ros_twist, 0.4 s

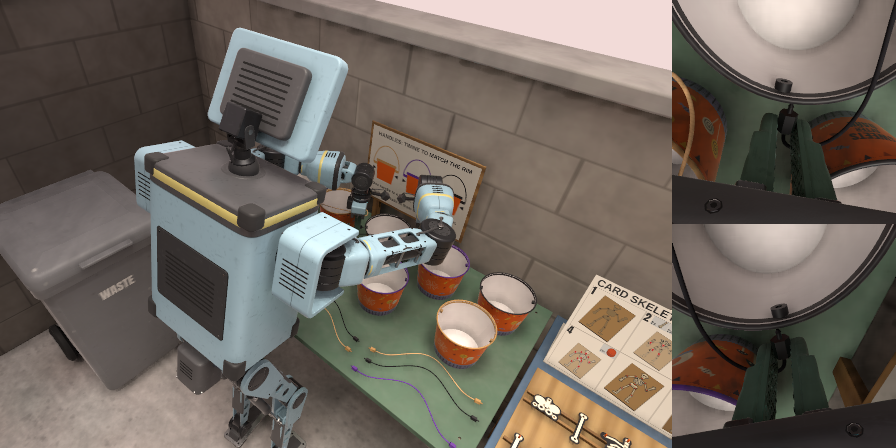R 599 -251 128, 0 -2 -100, 90 44 -1, 13. L 500 -54 127, -1 0 -100, -90 -43 1, 12. Base. Camera -492 -632 1081, 64 43 -64, 60 -80 5

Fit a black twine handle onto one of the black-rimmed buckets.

right_twist: {linear: {x: 0.000, y: 0.022, z: -0.001}, angular: {x: 0.02, y: -0.01, z: -0.02}}
right_gripper: {position: 0.000}
left_twist: {linear: {x: 0.022, y: -0.005, z: -0.001}, angular: {x: 0.00, y: 0.00, z: 0.02}}
left_gripper: {position: 0.000}
cmd_vel: {linear: {x: 0.000, y: 0.000}, angular: {z: 0.000}}
